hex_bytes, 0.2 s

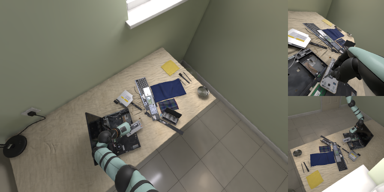R -140 900 112, -2 100 7, 85 -1 52, 0, tips 15 38 124, 21 53 125, 5 51 124, -12 43 55, -28 40 51. Base. Camera 1777, 0 93 38, 100 0 0

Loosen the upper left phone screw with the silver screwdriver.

8017F781C800800800FFF800800800800800800800800800800800800800800800800800800
